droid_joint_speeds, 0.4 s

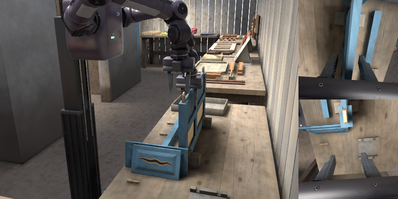R joints 121 43 -127 101 -71 19 55, 498 -239 397, 0 1 -100, 100 0 0, 52. L joints 100 -3 -124 75 -60 18 80, 499 -32 279, 0 2 -100, -100 0 0, 42. Torso joints 872. Base. Camera 725 -1276 692, -30 90 -30, 95 31 -3

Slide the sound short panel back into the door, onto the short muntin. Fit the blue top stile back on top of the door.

[0.00, 0.00, 0.00, 0.00, 0.00, 0.00, 0.00, 0.53, 0.36, 0.17, 0.21, 0.29, -0.18, 0.17, 0.07, 0.53, 0.002, 0.000, 0.000, 0.000]
